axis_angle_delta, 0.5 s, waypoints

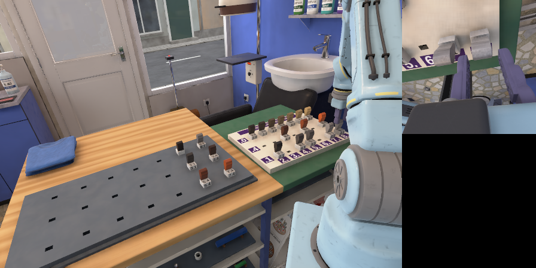R 76 -529 80, 0 0 -100, -67 -74 0, 34. Base. Camera 178 362 495, 41 -78 -48, -91 -41 -10

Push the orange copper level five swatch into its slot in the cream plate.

position: 7.4 8.3 4.1; rotation: 0.64 -0.29 0.71 0.3
base: 0.0 0.0 0.0
